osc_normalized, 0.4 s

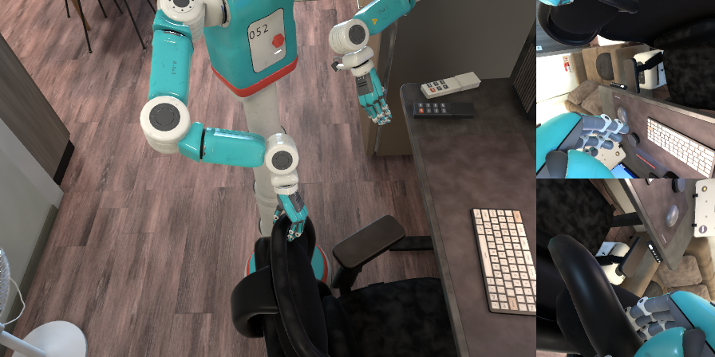R 357 -195 1202, -16 -53 -83, 86 34 -38, 22, tips 11 16 82, 13 49 83, 4 46 83, -8 49 80, -18 55 73. L 306 113 1285, 30 59 -75, -62 72 31, 61, tips 10 5 82, 14 -66 83, 3 -67 83, -8 -67 80, -19 -66 69. Camera 730 -415 1936, -53 29 -80, 59 80 -10

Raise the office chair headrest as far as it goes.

[0.008, -0.006, 0.064, -0.007, -0.009, 0.003, 0.79, 0.004, 0.010, -0.020, -0.001, -0.010, -0.008, -0.002, -0.008, -0.003, 0.001, -0.006, 0.000, 0.000, 0.000, 0.000, -0.082, 0.053, -0.249, 0.290, 0.008, -0.366, -0.94, 0.000, 0.000, 0.000, 0.000, 0.000, 0.000, 0.000, 0.000, 0.000, 0.000, 0.000, 0.000, 0.000, 0.000, 0.000]
